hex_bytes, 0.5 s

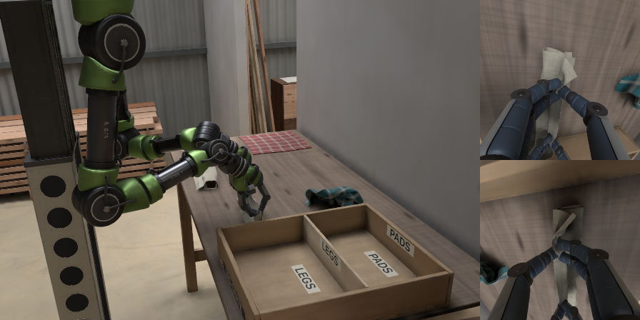R 25 616 1201, 21 98 5, -95 22 -23, 0, tips 0 -8 145, 12 4 145, -12 4 146. L -3 607 1337, 22 97 6, 94 -23 25, 0, tips 0 5 147, 12 -7 147, -12 -5 148. Base. Camera 685, -2 35 94, 100 4 0

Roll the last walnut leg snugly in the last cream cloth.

7FF71372F61A801806FFF8008008008008008008008008008018F37309DE80D802FFF800800800800800800800800800800800800
